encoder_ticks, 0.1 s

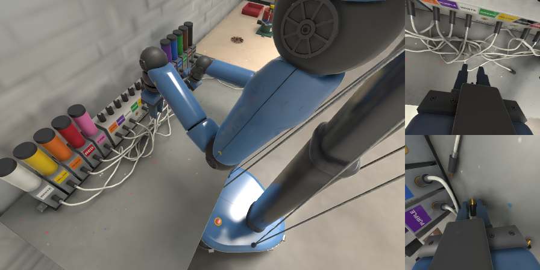R joints -5 -3 95 -7 -60 103, 534 -203 863, 54 -7 -84, -84 10 -54, 21. L joints -19 7 112 -3 -112 20, 465 92 985, 14 0 -99, 3 -100 0, 24. Torso joints 775. Base. Camera 99 460 1507, 25 -55 -80, -88 -47 5
1994,2012,3134,1965,1361,3225,21,1829,2125,3327,2015,778,2275,24,775,0,0,2048

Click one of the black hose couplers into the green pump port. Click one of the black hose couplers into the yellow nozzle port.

2004,2032,3127,2024,1319,3147,21,1831,2126,3326,2015,779,2274,24,775,0,0,2048
